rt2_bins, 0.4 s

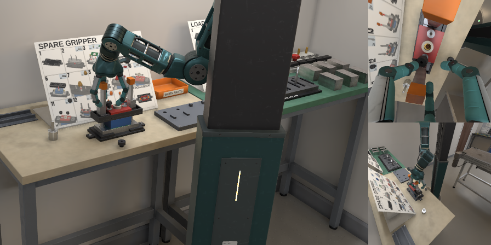R 172 374 133, 0 0 -100, -96 -27 0, 54, tips 0 -35 153, 31 18 153, -31 18 152. Base. Camera -1447 372 821, 90 -14 -42, -12 -99 8

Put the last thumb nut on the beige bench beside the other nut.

0 134 125 130 128 128 162 184 128 129 127 127 128 127 129 127 128 128 128 128
